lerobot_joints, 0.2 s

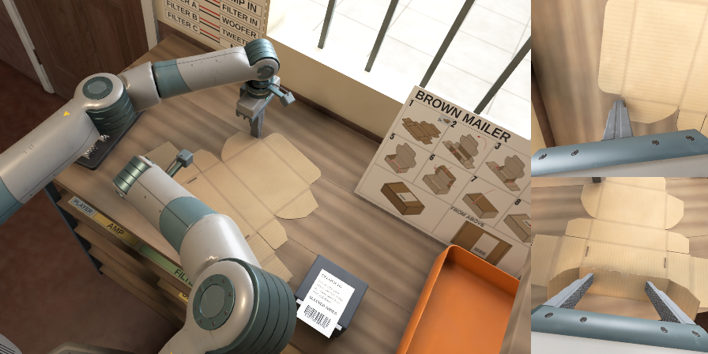R joints 124 -4 -111 103 -82 64 -81, 535 142 27, 35 3 -93, 8 -100 0, 120. L joints 97 21 -90 42 91 -94 -47, 820 274 13, 6 1 -100, -93 -37 -6, 0. Torso joints 505. Base. Camera 334 -270 888, 40 39 -83, 80 -60 10
{"right_j1.pos": 124.2, "right_j2.pos": -4.5, "right_j3.pos": -111.2, "right_j4.pos": 102.8, "right_j5.pos": -81.6, "right_j6.pos": 64.1, "right_j7.pos": -81.3, "right_grip.pos": 94, "left_j1.pos": 97.2, "left_j2.pos": 20.8, "left_j3.pos": -89.8, "left_j4.pos": 42.0, "left_j5.pos": 90.6, "left_j6.pos": -93.9, "left_j7.pos": -47.2, "left_grip.pos": 0, "t1.pos": 504.6, "forward.pos": 0.0, "left.pos": 0.0, "turn_left.pos": 0.0}

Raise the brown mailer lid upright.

{"right_j1.pos": 123.3, "right_j2.pos": -4.7, "right_j3.pos": -111.7, "right_j4.pos": 102.7, "right_j5.pos": -81.5, "right_j6.pos": 63.9, "right_j7.pos": -81.0, "right_grip.pos": 94, "left_j1.pos": 97.8, "left_j2.pos": 22.3, "left_j3.pos": -91.2, "left_j4.pos": 45.3, "left_j5.pos": 92.2, "left_j6.pos": -93.6, "left_j7.pos": -45.4, "left_grip.pos": 0, "t1.pos": 502.2, "forward.pos": -0.1, "left.pos": 0.0, "turn_left.pos": 0.0}
